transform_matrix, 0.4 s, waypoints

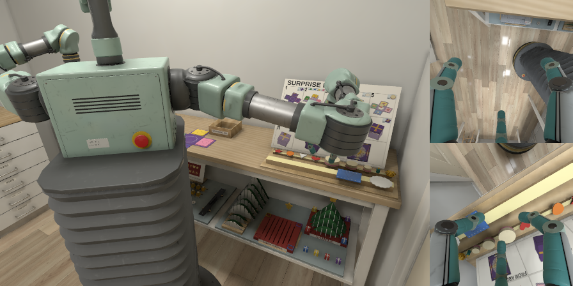R 79 -631 908, 3 3 -100, 99 -10 3, 68, tips 0 -42 146, 37 21 147, -36 21 146. L 438 265 1057, 0 0 -100, 0 -100 0, 142, tips 0 82 147, 71 -41 147, -71 -41 147. Base. Camera -653 -199 1342, 89 -6 -44, -9 -99 -4
right matrix: 0.100 0.994 0.034 0.079 0.995 -0.101 0.027 -0.631 0.030 0.031 -0.999 0.908; gripper: 0.068; thumb: 0.000 -0.042 0.146; index: 0.037 0.021 0.147; middle: -0.036 0.021 0.146
left matrix: 1.000 0.000 -0.002 0.438 0.000 -1.000 0.000 0.265 -0.002 0.000 -1.000 1.057; gripper: 0.142; thumb: 0.000 0.082 0.147; index: 0.071 -0.041 0.147; middle: -0.071 -0.041 0.147
base: 0.000 0.000 0.000

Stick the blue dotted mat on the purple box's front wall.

right matrix: 0.092 0.995 0.031 0.034 0.996 -0.092 0.019 -0.674 0.022 0.029 -0.999 0.889; gripper: 0.067; thumb: 0.000 -0.041 0.146
left matrix: 1.000 0.000 -0.002 0.438 0.000 -1.000 0.000 0.265 -0.002 0.000 -1.000 1.056
